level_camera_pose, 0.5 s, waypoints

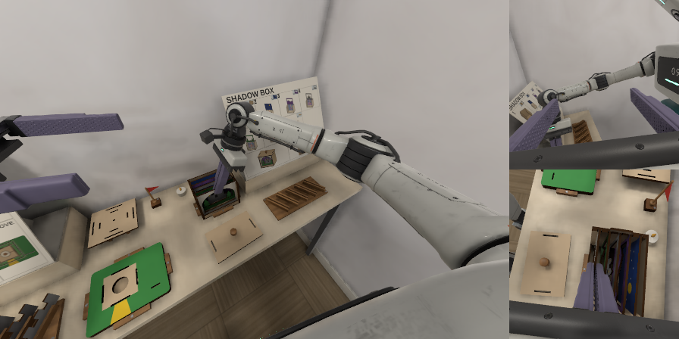R -123 442 363, -34 92 -20, -50 0 86, 3. L -203 130 175, 96 7 28, 28 -2 -96, 128. Base. Camera 557, 0 70 72, 100 0 0
R469611341466592480450500586003 L449533294596507528528498404128 B500500500

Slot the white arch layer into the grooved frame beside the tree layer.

R469611341466592480450500586018
